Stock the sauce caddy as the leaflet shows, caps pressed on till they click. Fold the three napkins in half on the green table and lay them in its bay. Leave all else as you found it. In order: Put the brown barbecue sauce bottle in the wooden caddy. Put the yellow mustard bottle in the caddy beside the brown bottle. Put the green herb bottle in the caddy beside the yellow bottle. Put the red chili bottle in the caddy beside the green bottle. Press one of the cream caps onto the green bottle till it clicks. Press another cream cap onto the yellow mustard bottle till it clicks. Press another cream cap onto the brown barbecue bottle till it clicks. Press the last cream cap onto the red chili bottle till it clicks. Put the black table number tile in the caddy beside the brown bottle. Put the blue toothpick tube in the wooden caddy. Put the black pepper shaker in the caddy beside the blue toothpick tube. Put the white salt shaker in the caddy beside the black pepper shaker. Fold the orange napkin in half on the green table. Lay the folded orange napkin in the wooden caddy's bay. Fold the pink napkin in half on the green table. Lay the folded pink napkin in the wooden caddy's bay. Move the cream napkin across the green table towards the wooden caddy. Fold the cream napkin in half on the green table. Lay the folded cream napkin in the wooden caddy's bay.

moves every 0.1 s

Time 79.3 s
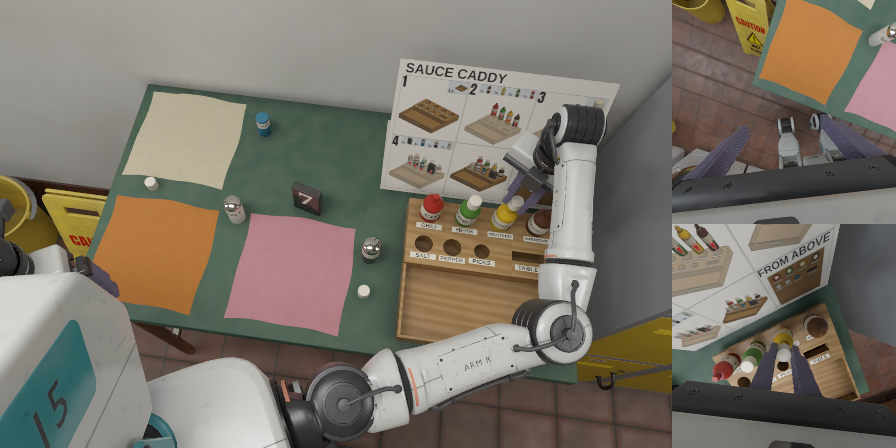C567 R589723355500600500574500433024e575676284 L390707299500600500593500537128e328650258

hold
R500500500
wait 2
R500501501
hold
R499502501
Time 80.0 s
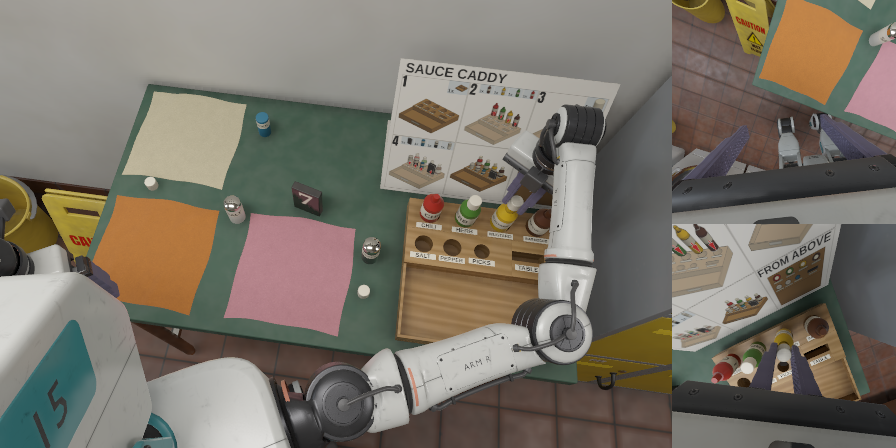C567 R589723356500600500574500433024e575676284 L390707299500600500593500537128e328650258

R499503500
R500503500
R500503500
R500503500
R500503500
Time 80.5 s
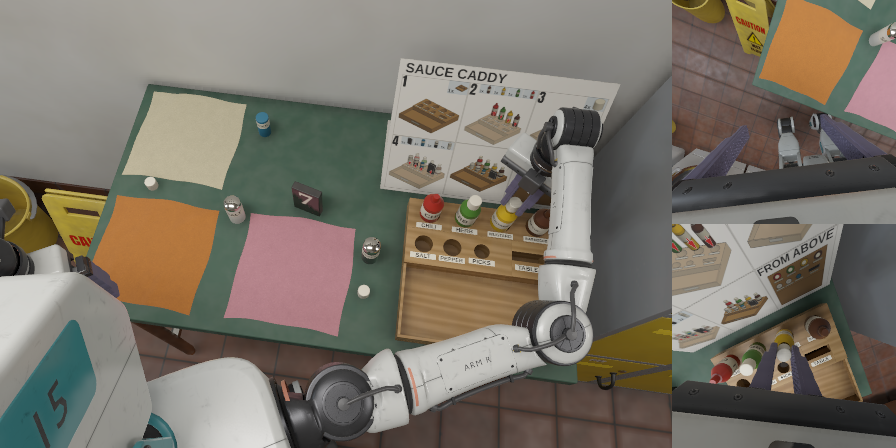C567 R588725356500600500574500433024e575676284 L390707299500600500593500537128e328650258

R500503500
R500503500
R500503500
R500502500
R501502500
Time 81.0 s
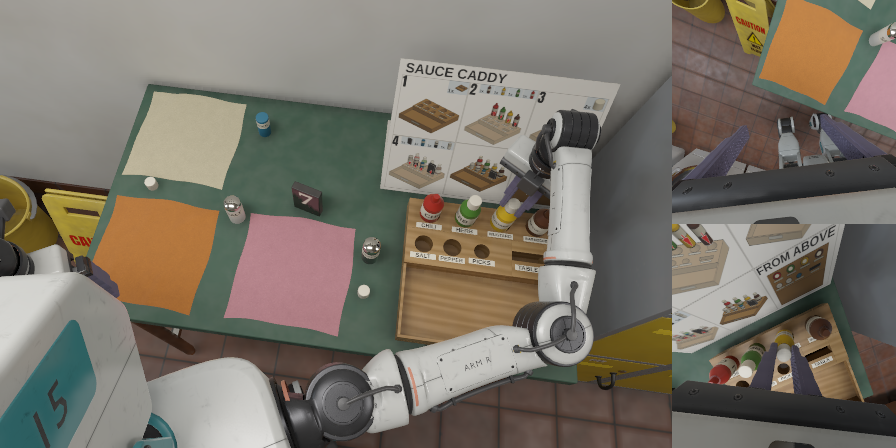C567 R588726356500600500574500433024e575676283 L390707299500600500593500537128e328650258

R500502500
R500502500
hold
R500502500
R500502500
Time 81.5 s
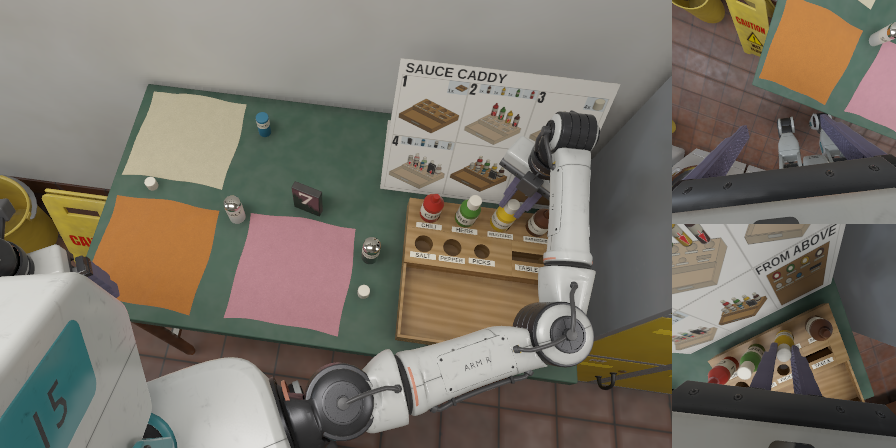C567 R588727356500600500574500433024e575676283 L390707299500600500593500537128e328650258

hold
R500502500
R500503500
R500504500
hold
R500505500
R500506500
R500506500
R500506500
R500507500
R500508500
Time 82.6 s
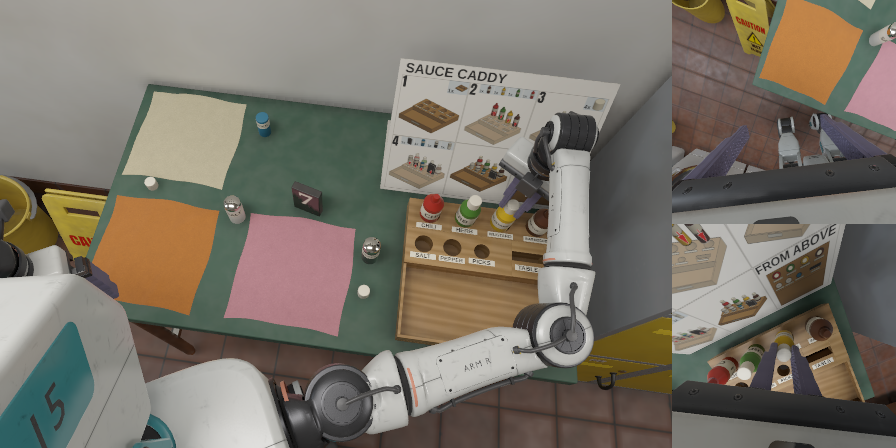C567 R588728356500600501574500433024e575676283 L390707299500600500593500537128e328650258

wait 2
R500506500
R500502500
R500499500
R500497500
R500496500
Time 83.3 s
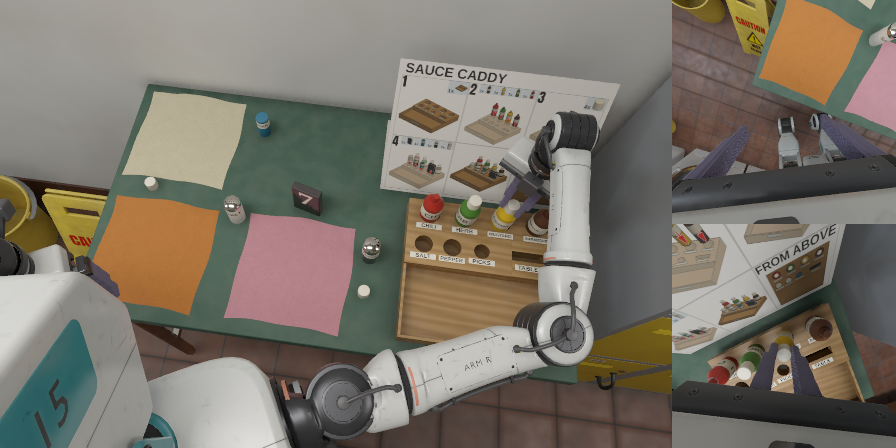C567 R589727356500600500574500433024e575676283 L390707299500600500593500537128e328650258

hold
hold
hold
R500501500
R500502500500500500522
R500502500
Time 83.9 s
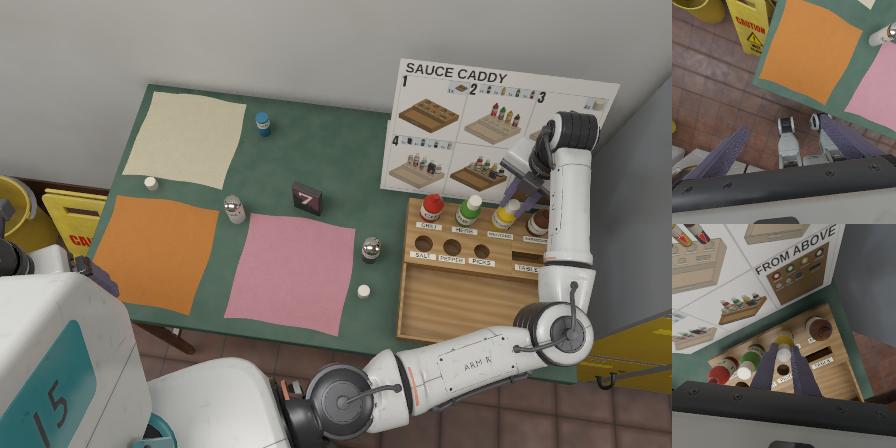C567 R589728356500600500574500433025e575676283 L390707299500600500593500537128e328650258

hold
hold
hold
hold
R500494500
R499487500
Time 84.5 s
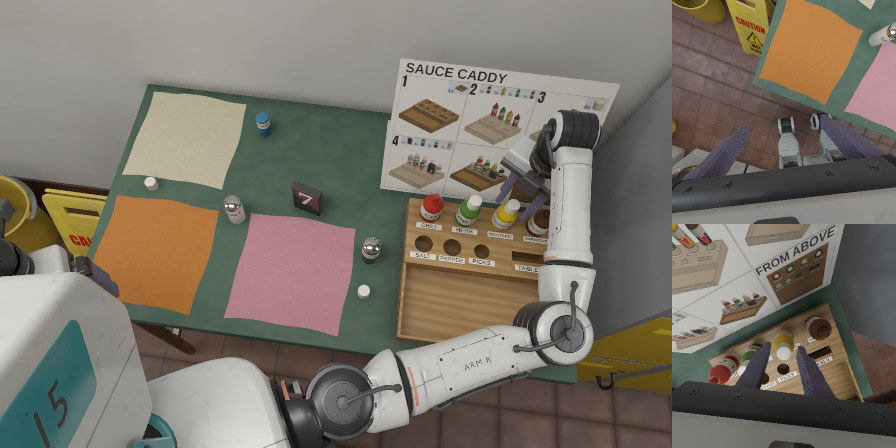C567 R589726356500600500574500433046e575676283 L390707299500600500593500537128e328650258

R498480500
R496476500500499500500
R482480503500496500500
R467487506501493499500
R458494507501491499500
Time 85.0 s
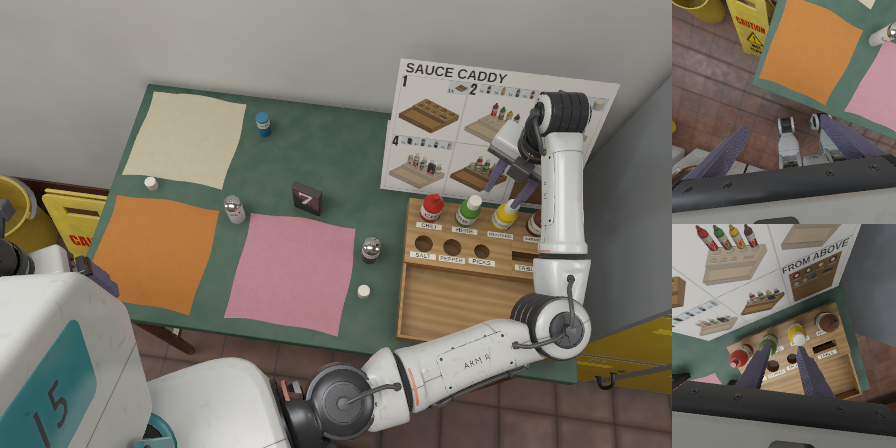C567 R578716357501600502579500439046e574675286 L390707299500600500593500537128e328650258

R453499507501491500500
R451501508501490500500
R450502508501490500500
R449501508501490500500
R450501508501490500500
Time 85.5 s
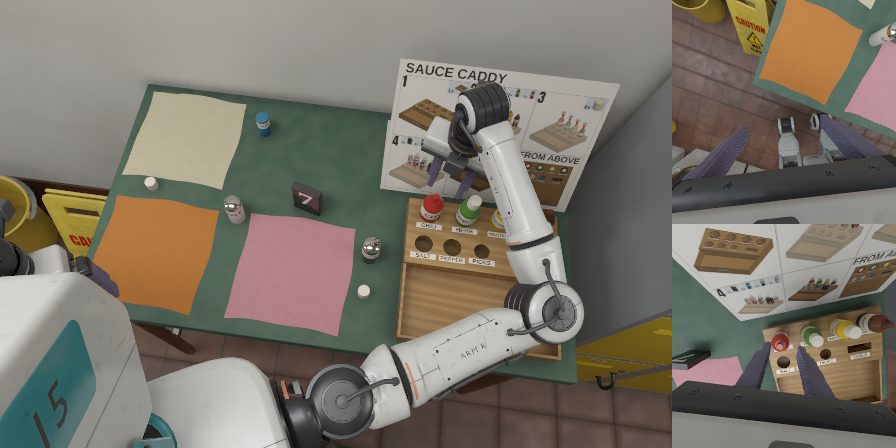C567 R550716362502600504589500455046e573674291 L390707299500600500593500537128e328650258

R450501508501490501500
R450501508502490501500
R450501508502489500500e488495521
R450502508501489500500e486493522
R450502508501490500500e484493524
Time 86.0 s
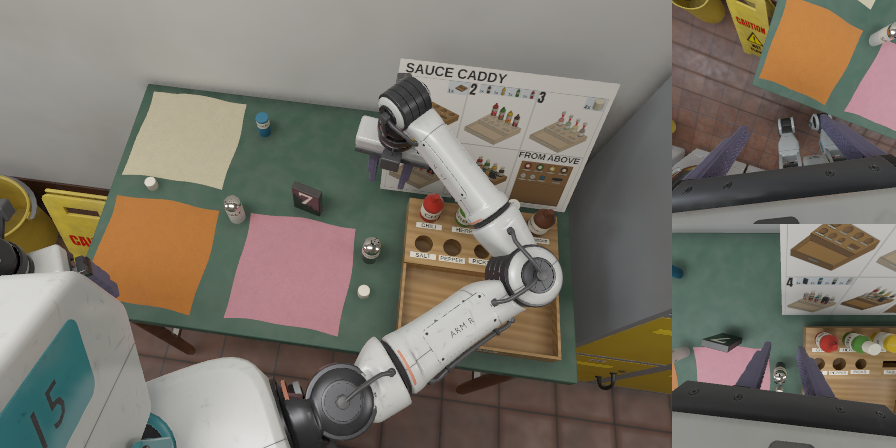C567 R522717366501600507597501474046e566672303 L390707299500600500593500537128e328649258

R451502508502490500500e483495524
R451502508502490500500e481495524
R450503507502490501500
R450504507502490501500
R450505507502490501500
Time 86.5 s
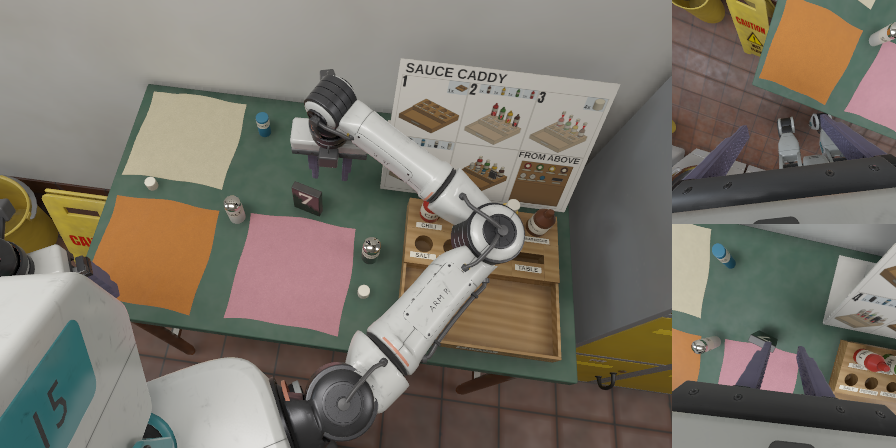C567 R494719370500599511600501493046e554669317 L390707299500600500593500537128e328650258

R450505508503489501500
R450505508503489501500
R450505507503490501500
R450506507503490501500e468496519
R450507507503489501500
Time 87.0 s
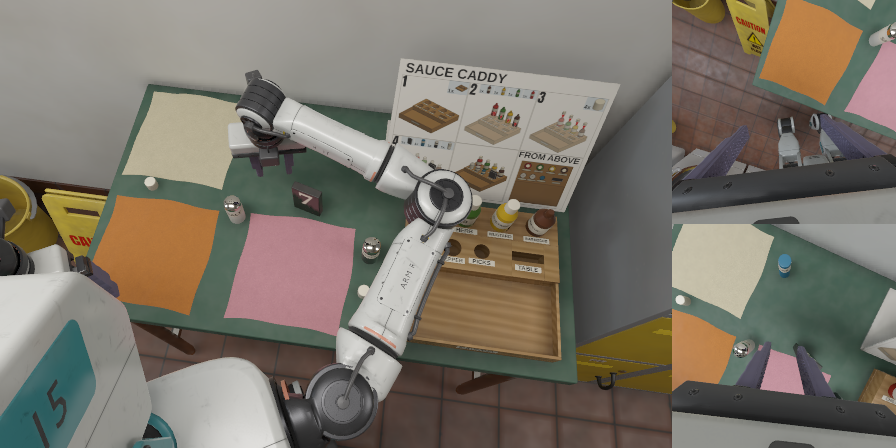C567 R466722374496599515599502514046e537668329 L390707299500600500593500537128e328650258

R450507507503489501500
R450508506503490501500
R450507506503490501500
R450507507503489502500
R450508507503489502500
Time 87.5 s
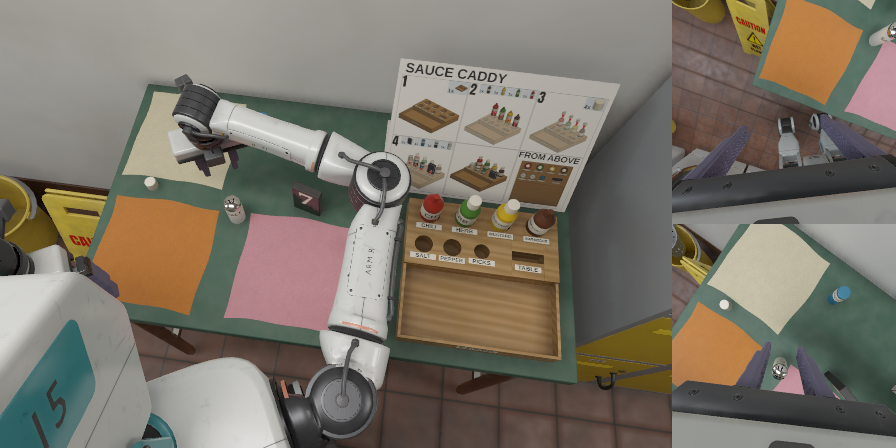C567 R438726377491598519594502534046e516668337 L390707299500600500593500537128e328650258

R450508507504490501500
R450507506504490501500
R450507506503489502500
R451508507503489502500
R452510507503490501500
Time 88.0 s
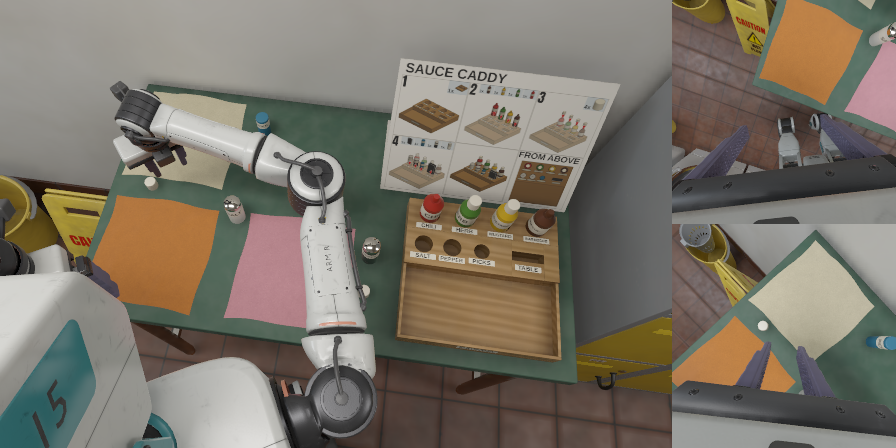C567 R410731381485597521585501553046e492671338 L390707299500600500593500537128e328650258

R455513506503491501500
R463520505503492501500
R474527504503494501500
R486531503
R495532502501499501500
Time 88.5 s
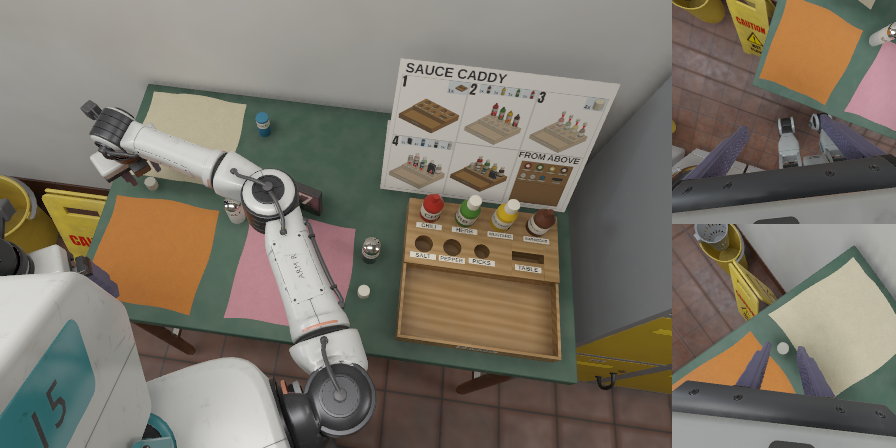C567 R395745382483596523579500561046e474677334 L390707299500600500593500537128e328650258

R498529501
R500525500
R500518500
R501512501
R500506501
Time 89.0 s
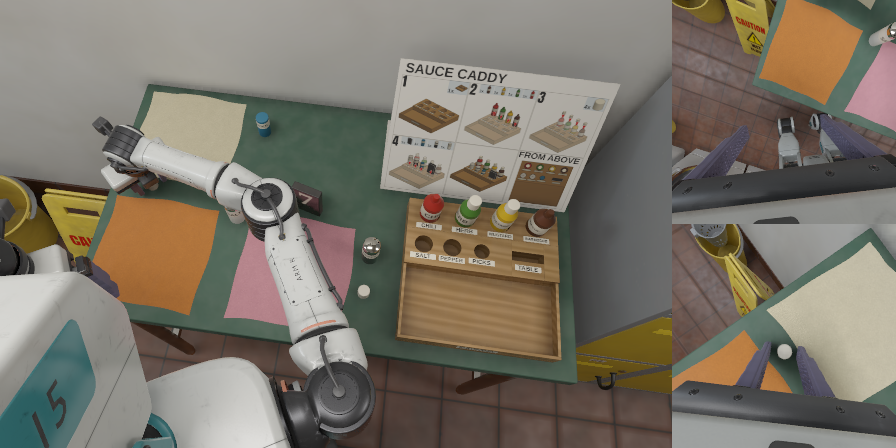C567 R395755382482596523579500562046e473683333 L390707299500600500593500537128e328650258

hold
hold
R500500499500500500493
hold
hold
hold
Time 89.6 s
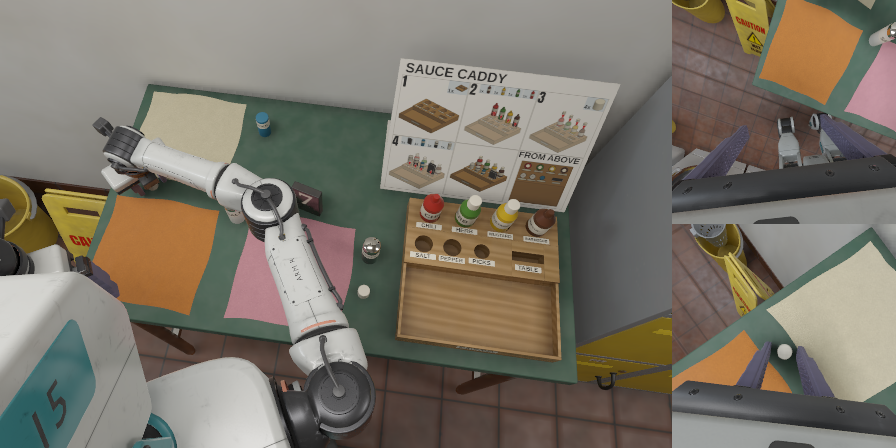C567 R394755382482596523579500562039e473684333 L390707299500600500593500537128e328650258

R500499501500500500493
hold
R500500500500500500493
hold
R500500500500500500493
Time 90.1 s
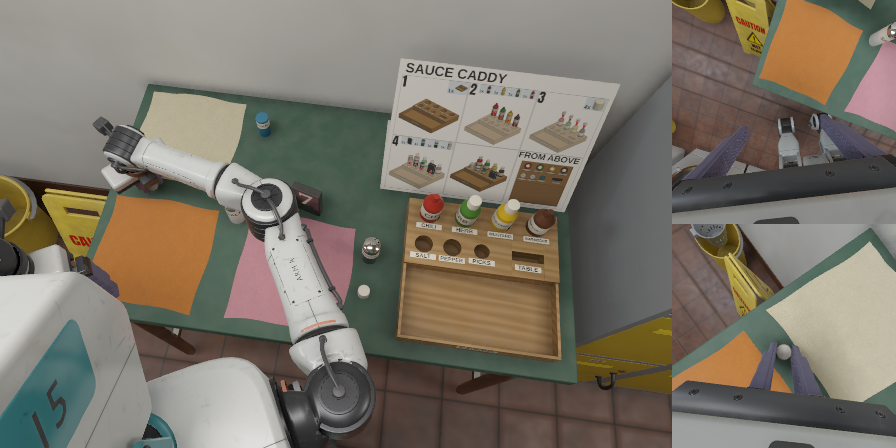C567 R394755382482596523579500562025e473683333 L390707299500600500593500537128e328650258

hold
R500500500
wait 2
R500494500
R500487500
R500479500
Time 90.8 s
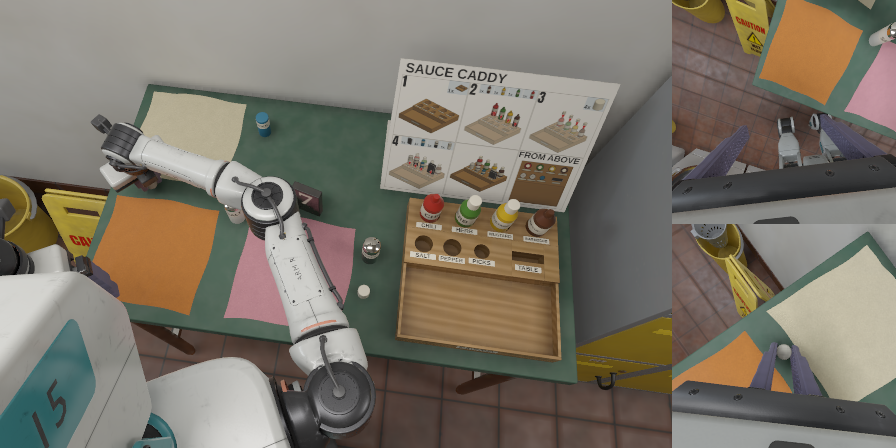C567 R394752382482596523579500562024e474682333 L390707299500600500593500537128e328650258

R500473500
R502466500
R504461499500501500500
R514461498500503500500
R526465497499506500500
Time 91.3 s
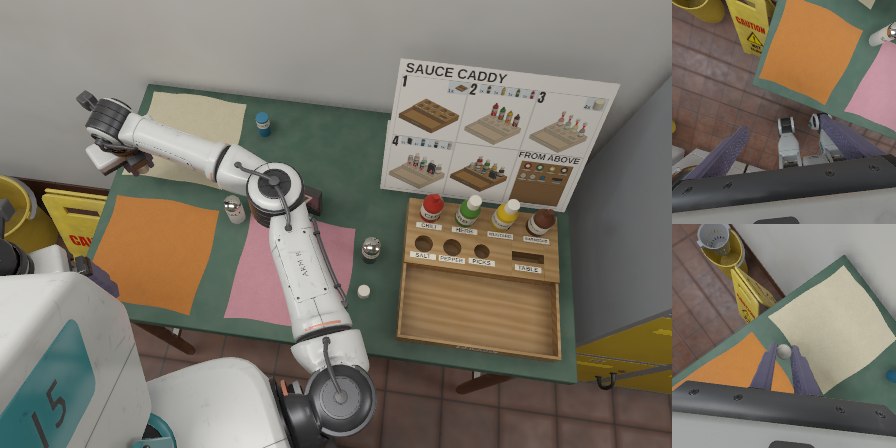C567 R397733382482595524580500560024e478672335 L390707299500600500593500537128e328650258

R538476496499508500500
R546486495499509500500
R551492494499510499500
R552494494499511499500
R552496494499511499500
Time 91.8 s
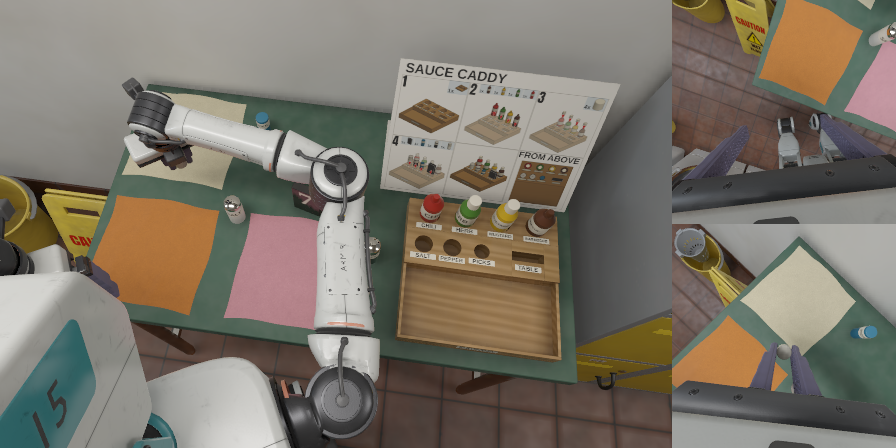C567 R422725380486595527589500545024e503668338 L390707299500600500593500537128e328650258

R552496494499511500500
R552496494499512500500
R552495494499511499500
R552495494499511499500
R552496494499511499500
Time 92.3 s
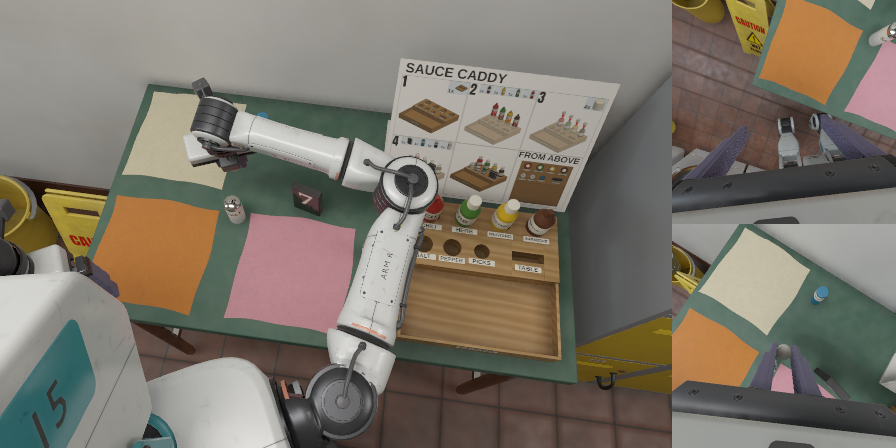C567 R451722376492595529597500525024e527667333 L390707299500600500593500537128e328650258

R552496494499511499500
R552496494499511500500
R552496494499511500500
R551496493500511499500
R551496493500511499500
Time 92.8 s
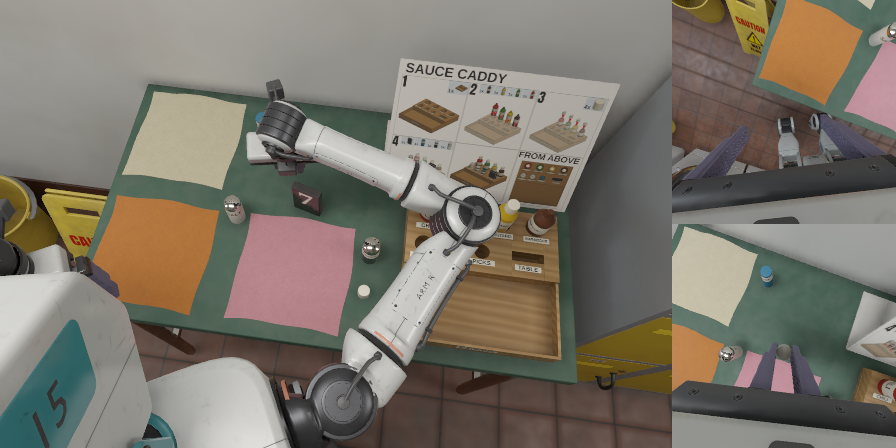C567 R480719373498596530600501504024e548669322 L390707299500600500593500537128e328650258

R551496493499510499500
R552497493499510500500
R551497493500510500500
R551497492500510499500
R551498492500510499500
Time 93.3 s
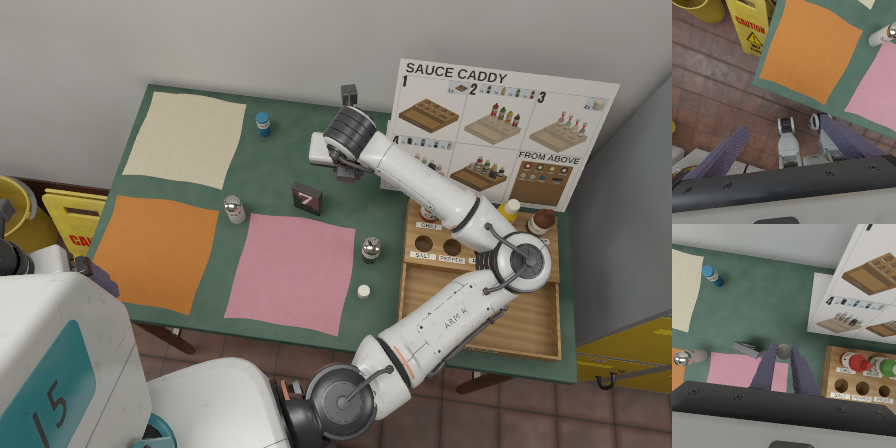C567 R509717369504596529599500484024e564671305 L390707299500600500593500537128e328650258

R551498492499510500500
R551498491499510500500
R551498491500510499500
R551498491500510499500
R551498491500510499500e510507472
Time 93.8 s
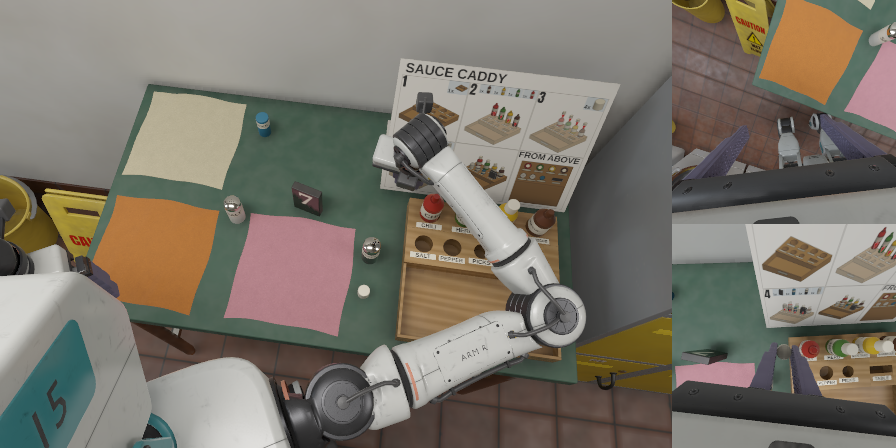C567 R538716364509596527594501466024e574674288 L390707299500600500593500537128e328650258

R551499492500510499500e508509476 Le501501501
R551499492500510500500e506508478
R551499491500510500500e505506478
R551499490500510499500e504505481
R551498491500509499500e503503484
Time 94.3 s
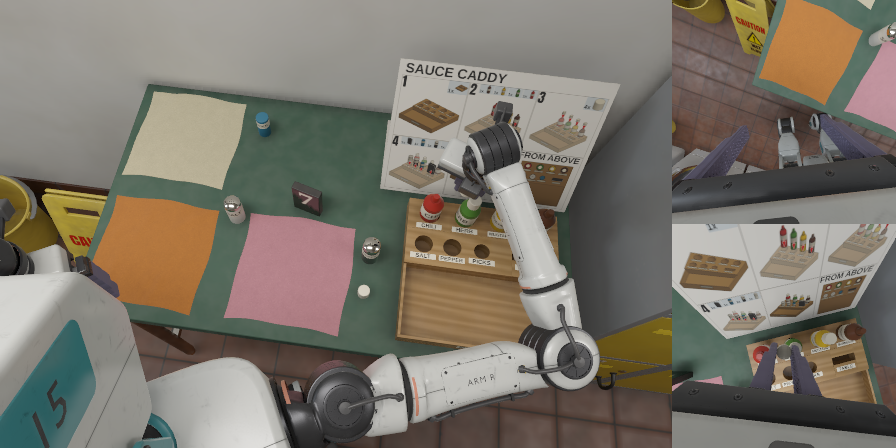C567 R567715359514596525586501448024e577678275 L390707299500600500593500537128e328650258

R551498491500509499500e502502487
R551498491500510499500e501503491
R551498491500510499500
R550499491500510499500
R545500492500509499500
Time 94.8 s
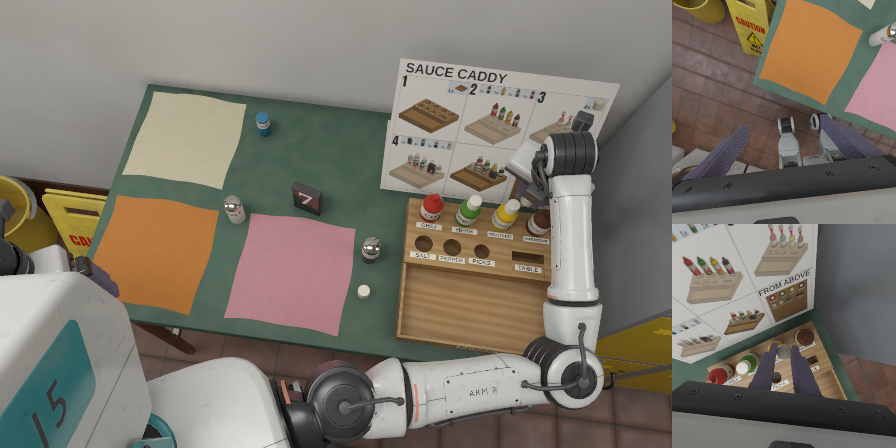C567 R595715354519596522575500434024e578679271 L390707299500600500593500537128e328650258

R538503494500507499500
R525510496500505499500
R512517498e500505495
R504516500
R501512500
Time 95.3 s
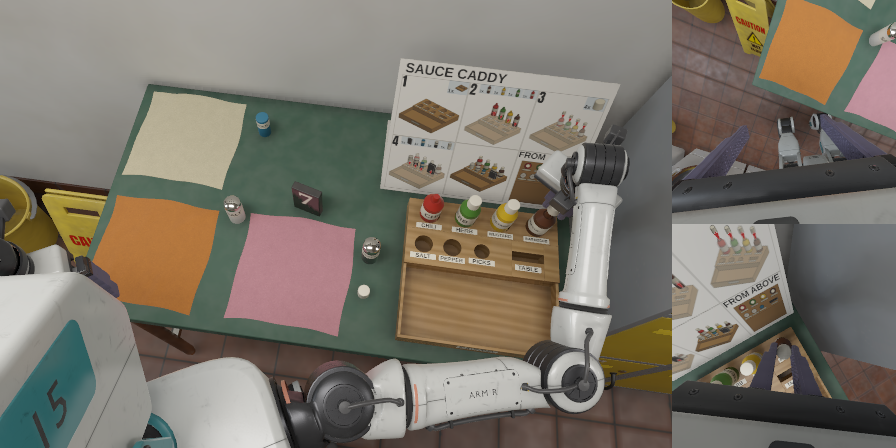C567 R607721352521596520570500428024e578680269 L390707299500600500593500537128e328650258

hold
hold
R499500501
hold
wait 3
R501500502
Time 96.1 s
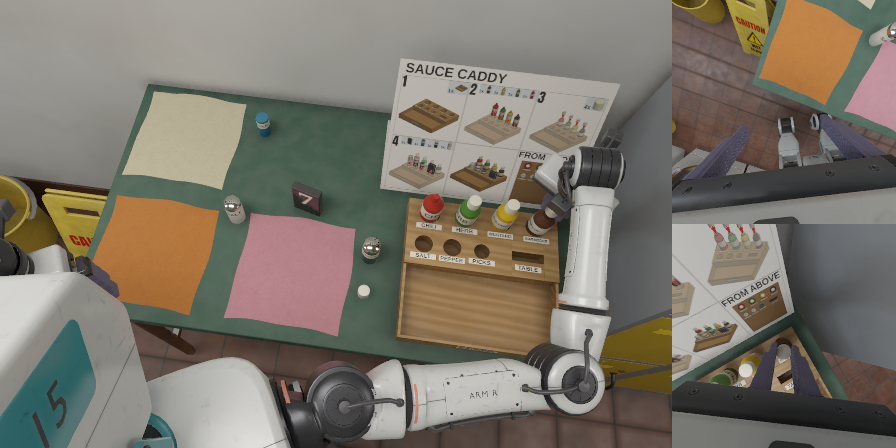C567 R607722352521596520570500428024e578680269 L390707299500600500593500537128e328650258

R502502503
R501503502
R500503500
R500503499
R500504499
